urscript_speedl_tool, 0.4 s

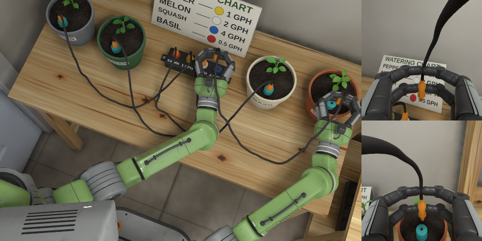R 442 1189 440, 33 -5 94, 95 -1 -33, 0, tips 19 -9 129, 18 7 130, -18 12 128, -18 -12 129. L 105 1230 592, 16 -9 98, 98 -8 -16, 0, tips 19 8 129, 18 -6 130, -18 -11 128, -18 12 128. Base. Camera 2226, 0 96 29, 100 0 0

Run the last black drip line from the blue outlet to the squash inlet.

speedl(in_tool([-0.074, 0.000, 0.035, 0.00, 0.00, 0.04]), a=5) # right
rq_move(255) # right
set_thumb([0.000, 0.000, 0.000]) # right
set_index([0.000, 0.000, 0.000]) # right
set_middle([0.000, 0.000, 0.000]) # right
set_ring([0.000, 0.000, 0.000]) # right
speedl(in_tool([-0.189, 0.018, 0.030, 0.07, -0.10, 0.12]), a=5) # left
rq_move(255) # left
set_thumb([0.000, 0.000, 0.000]) # left
set_index([0.000, 0.000, 0.000]) # left
set_middle([0.000, 0.000, 0.000]) # left
set_ring([0.000, 0.000, 0.000]) # left
set_base([0.000, 0.000, 0.000])
